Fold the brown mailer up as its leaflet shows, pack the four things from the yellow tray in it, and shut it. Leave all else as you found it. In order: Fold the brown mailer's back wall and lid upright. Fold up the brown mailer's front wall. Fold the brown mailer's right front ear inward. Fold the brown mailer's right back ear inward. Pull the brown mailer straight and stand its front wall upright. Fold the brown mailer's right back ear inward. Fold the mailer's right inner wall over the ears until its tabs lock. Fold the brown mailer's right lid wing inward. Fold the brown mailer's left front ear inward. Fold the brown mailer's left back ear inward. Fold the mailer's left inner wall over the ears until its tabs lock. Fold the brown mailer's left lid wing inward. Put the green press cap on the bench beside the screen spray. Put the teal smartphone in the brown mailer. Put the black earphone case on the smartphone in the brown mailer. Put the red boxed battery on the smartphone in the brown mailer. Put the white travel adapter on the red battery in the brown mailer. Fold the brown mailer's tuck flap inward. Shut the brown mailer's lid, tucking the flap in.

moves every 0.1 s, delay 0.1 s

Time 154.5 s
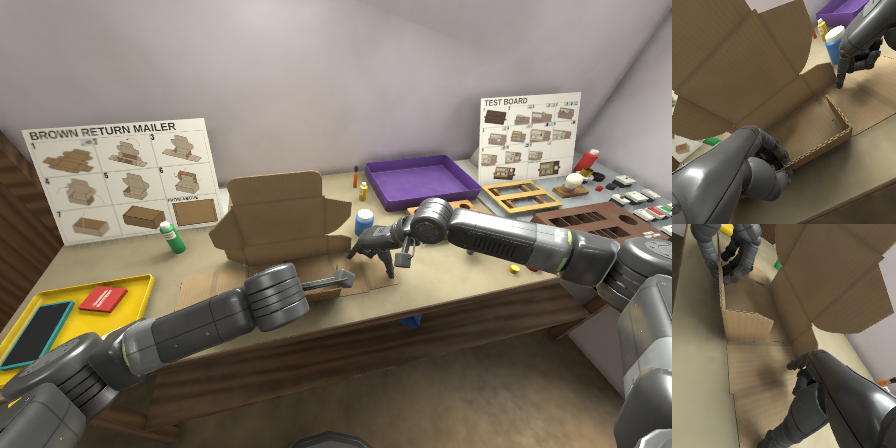C543 R523632353500600502413500550073t515487622i515606624m506543575r490540566l479539560e609572300 L477625321499600499528499404001t516458622i521443624m504441624r487439624l472443609e412600276

L495498503500504500500t500499499i500501500m500499500r501500500l500499500
Rt500504501 L494497504500505500500t500499499i500499500m500499500r500499500l500499500
L494497504501505500500t499501499i500497500m500497500r500497500l500497500
Rt500504501 L494497505500505500500t499512501i500490501m500491501r500493498l500492500
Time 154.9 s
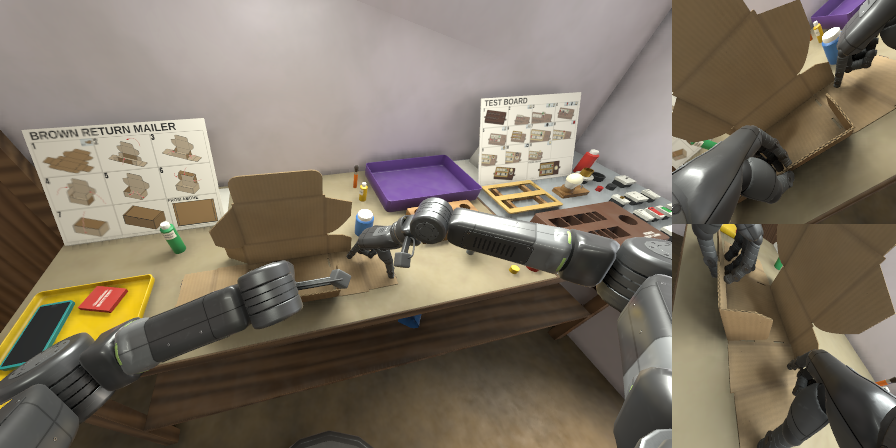C543 R523632353501600501413500550073t516487623i515606623m506543575r490540566l479539560e609572300 L476624322499600499523499403005t516460623i521442624m504439624r488438624l472441609e410600276

Rt500505501i502500500 L495498504500506499500t499509501i500495501m500496501r500495498
L495498504500506499500t499515501i500491501m500493501r500493498l500489500
L495498503501506500500t499510500i500496500m500497500r500497499l500494500
R500509498t499505501i502500500 L495498503500506500500t499515500i500491501m500492501r500493500l500491500
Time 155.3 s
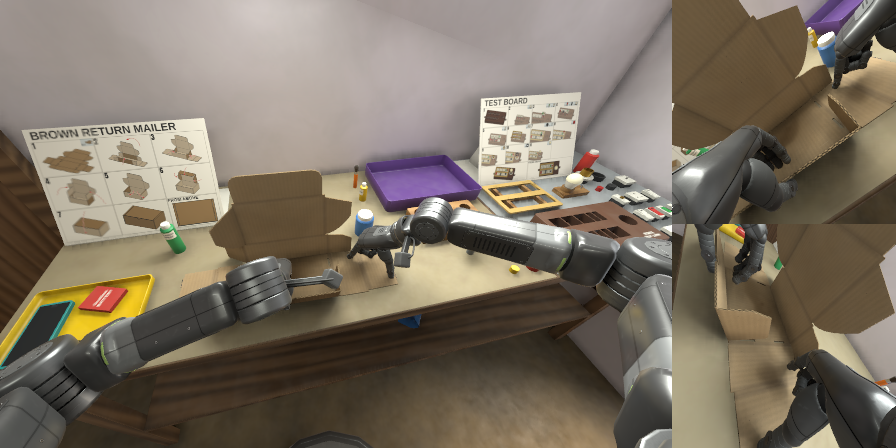C543 R523632353501600501413500550072t516488623i515606624m506543575r490540566l479539560e609572300 L474623323500600499516499401027t515474624i521433625m504432625r487431622l472431609e406598275

L495498504500506500500t499509500i500497500m500497500r500498500l500497500
L494498504500505500500t499511499i500492500m500493500r500493500l500493500
L495498504500505500500t500506500i500496500m500497500r500496500l500496500
L495498503500506499500t500508500i500493500m500494500r500493500l500493500
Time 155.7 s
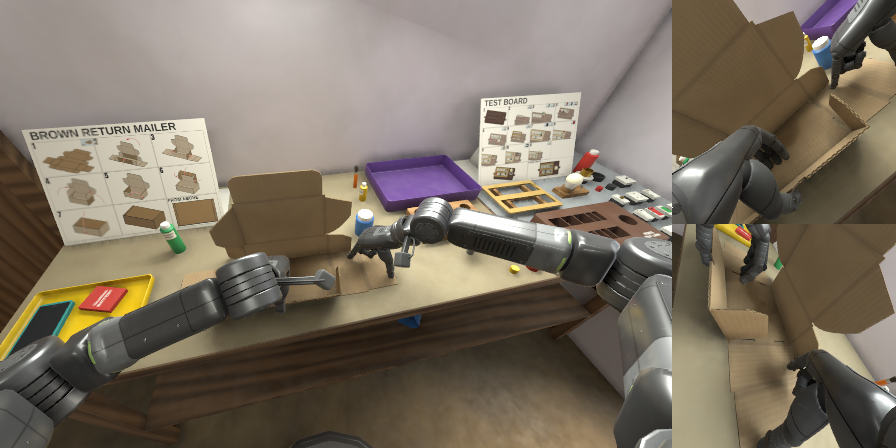C543 R523632353501600501413500550072t516488623i515606624m506543575r490540566l479539560e609572301 L473623324499600500509500400047t515488623i521426625m504425625r487425622l472424610e404597274

Ri502500500 L495498504500506499500t500506500i500495500m500495500r500495500l500494500e490494497
L494498504501506500500t499505500i500495500m500494500r500494500l500494500
Rt498504500 L494498504501505500500i500496500m500495500r500495500l500496500
L494499503500505500500t499502500i500495500m500495500r500495500l501496500
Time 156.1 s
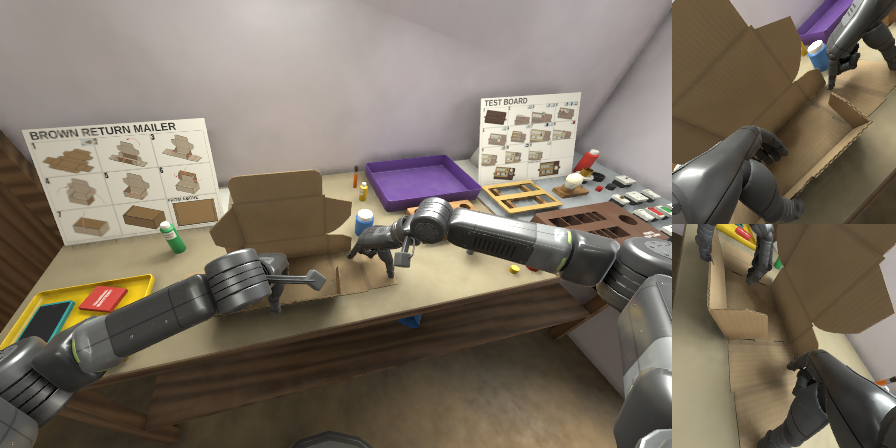C543 R523632353501600501413500550072t516488623i515605624m506543575r490540566l479539560e609572300 L471622326499600501500501400063t515496624i521419625m504418625r487418622l472416610e399595272

L495499503500505499500i500495500m500495500r500495500l501495500
Rt498505501 L495500502500505500500t499502500i500495500m500496500r500496500l501499500
L496500502500505500500i500496500m500496500r500496500l500497499
L496501501500504500500t499502500i500496500m500496500r500496500l500496499
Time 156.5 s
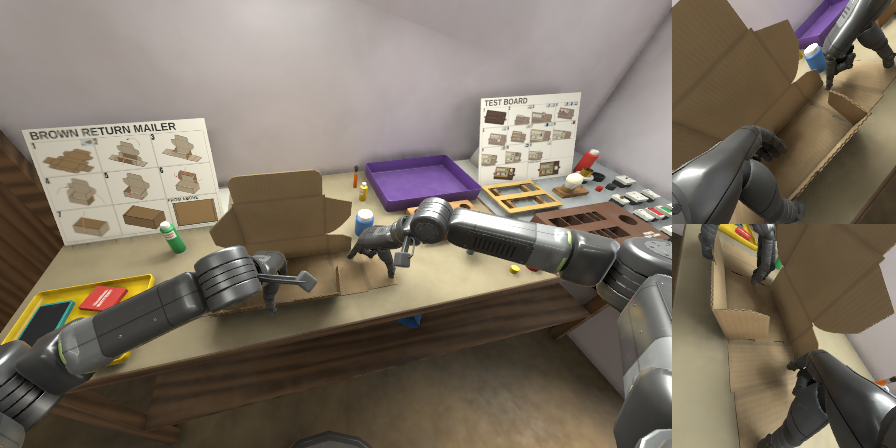C543 R523632353501600501413500550072t515487622i515605624m506543575r490540566l479539560e609572301 L469622326499600501494501400070t515498624i521413625m504413625r487413622l473413610e398594271

L496501501500504499500i500496500m500496500r500496500
L495502501500504500500t498503500i500495500m500495500r500495500l499493497
L495502501499505500500i500497500m500497500r500497500
L496502501500504500500t498504500i500495500m500495500r500495500l500495498
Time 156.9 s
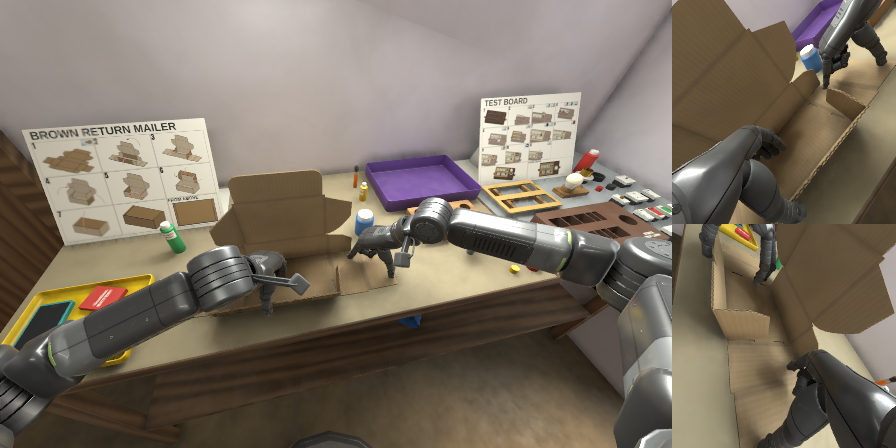C543 R523632353501600501414500550072t515487622i515605624m506543575r490540566l479539560e609572301 L468622327500600501489501401079t516502624i521408625m504408625r487408622l472407608e395594270

Rt498505501 L495501501500504499500i500497500m500497500r500497500l500497499
Rt498506501 L496501501500504500500t498504500i500495500m500495500r500495500l500496498
L495501501500505500500t499502501r500497500l500498499
L496501501500505500500t499504500i500495500m500495500r500495500l500496498
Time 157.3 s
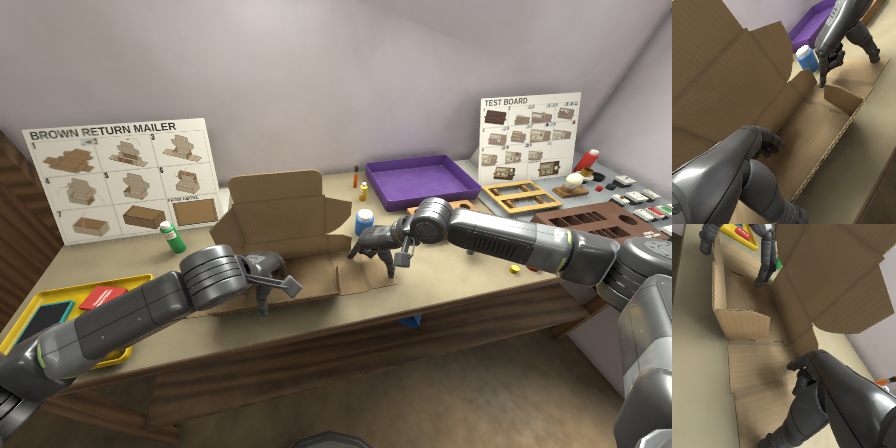C543 R523632353501600501414500550072t515487622i515605624m506543575r490540566l479539560e609572301 L467623327499600501482501402091t515509624i521402626m504403625r487402622l472402605e393593268

L495502501500504499500t498500500i500497500
Rt498505501 L495502501500504499500t498502499i500496500m501494500r500494500l500496498
Rt497505501 L495504502500504500500t498502498i500495499m501494500r500494500l500496498
L497510502499503500500t498503498l500496498
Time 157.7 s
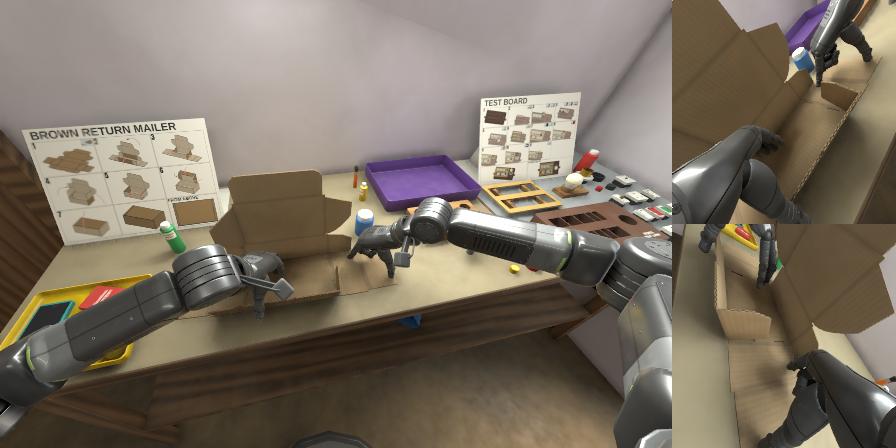C543 R523632353501600501414500550072t515487622i515605624m506543575r490540566l479539560e609572301 L465623327500600501478501402096t516512623i521398625m504398625r487397622l472398604e391592266

L498517501498502499500m500497500
L497521502494500496500t498499500
L496521504490499494500t499496501
L496521503491499494500t499494502
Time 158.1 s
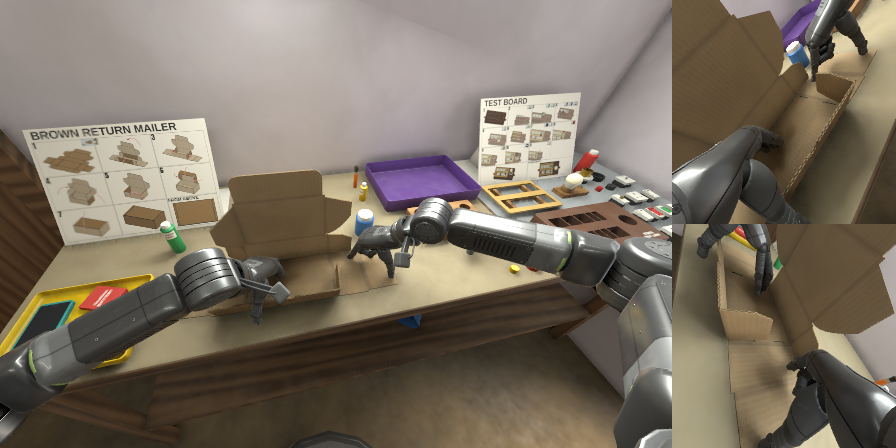C543 R523632353501600501414500550072t515488622i515605624m506543575r490540566l479539560e609572301 L465629327504600494476495403096t515514621i521395624m504394625r487394622l472396602e391594265

L496521500t499494502
L496522499t498494502
hold
Rt500504501
